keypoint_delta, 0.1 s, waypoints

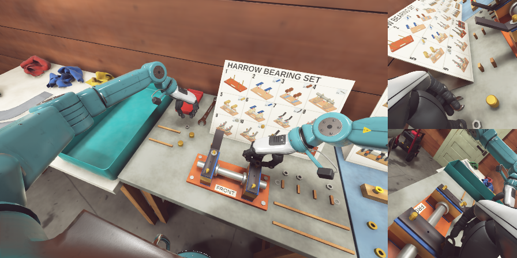R 198 466 264, -4 100 1, -93 -4 35, 6, tips 18 32 107, 19 61 108, 6 44 67. L -28 487 503, -1 100 0, -98 -1 -18, 18, tips 15 -30 124, 21 -63 126, 4 -63 126. Base. Camera 563, 0 75 66, 100 0 0

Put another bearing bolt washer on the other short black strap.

R500506500495500501504500498t499501499i500497499m500500500 L500500501500500500500500499t500500500i500500499m500500499 B500500500
